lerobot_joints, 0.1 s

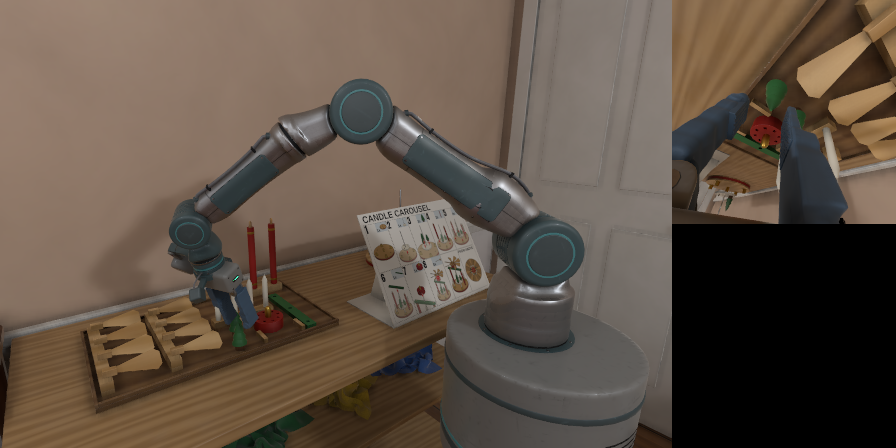R joints -57 48 80 -20 62 127, 425 474 85, 18 -29 -94, 85 52 0, 44. Torso joints 154. Base. Camera -388 686 507, 83 -49 -25, -51 -86 0
{"j1.pos": -57.3, "j2.pos": 48.0, "j3.pos": 80.3, "j4.pos": -20.3, "j5.pos": 62.3, "j6.pos": 127.2, "grip.pos": 49, "t1.pos": 153.5, "forward.pos": 0.0, "left.pos": 0.0, "turn_left.pos": 0.0}

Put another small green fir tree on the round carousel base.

{"j1.pos": -57.4, "j2.pos": 48.9, "j3.pos": 80.2, "j4.pos": -20.5, "j5.pos": 61.5, "j6.pos": 127.6, "grip.pos": 49, "t1.pos": 153.5, "forward.pos": 0.0, "left.pos": 0.0, "turn_left.pos": 0.0}
